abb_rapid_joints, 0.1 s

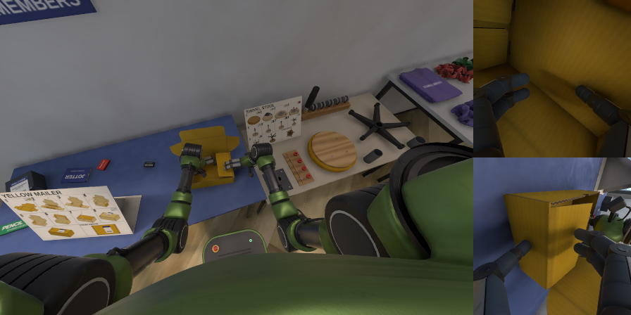R joints -3 -1 94 13 -82 -87, 494 -64 78, 13 81 -58, -12 59 80, 61, tips 0 -39 145, 12 39 146, -12 39 146. L joints -16 11 79 -10 -94 -54, 545 54 32, 21 -45 -87, -28 82 -50, 62, tips 0 41 138, 12 -38 139, -12 -38 139. Torso joints 695. Base. Camera 96 -15 903, 48 -10 -87, -20 -98 0
T_ROB_R: MoveAbsJ [-2.9,-0.9,94.2,13.3,-82.2,-86.9], vmax, fine, tool0;
T_ROB_R: g_MoveTo 60.6;
T_ROB_R: Set_thumb [0.0,-38.8,145.1];
T_ROB_R: Set_index [11.5,39.0,146.1];
T_ROB_R: Set_middle [-11.5,38.8,146.0];
T_ROB_L: MoveAbsJ [-15.7,11.4,79.0,-9.8,-94.1,-54.1], vmax, fine, tool0;
T_ROB_L: g_MoveTo 61.6;
T_ROB_L: Set_thumb [0.0,40.8,137.7];
T_ROB_L: Set_index [11.5,-37.7,138.8];
T_ROB_L: Set_middle [-11.5,-38.1,139.1];
Set_torso [694.8];
Set_base [0.0,0.0,0.0];

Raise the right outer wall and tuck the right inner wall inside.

T_ROB_R: MoveAbsJ [-2.4,-1.1,92.1,15.6,-79.8,-87.5], vmax, fine, tool0;
T_ROB_R: g_MoveTo 61.3;
T_ROB_R: Set_thumb [0.0,-39.3,145.7];
T_ROB_R: Set_index [11.5,39.1,146.0];
T_ROB_R: Set_middle [-11.5,38.9,145.9];
T_ROB_L: MoveAbsJ [-15.5,11.2,78.2,-9.3,-93.0,-54.1], vmax, fine, tool0;
T_ROB_L: g_MoveTo 71.1;
T_ROB_L: Set_thumb [0.0,50.5,138.9];
T_ROB_L: Set_index [11.5,-38.1,138.9];
T_ROB_L: Set_middle [-11.5,-38.4,139.4];
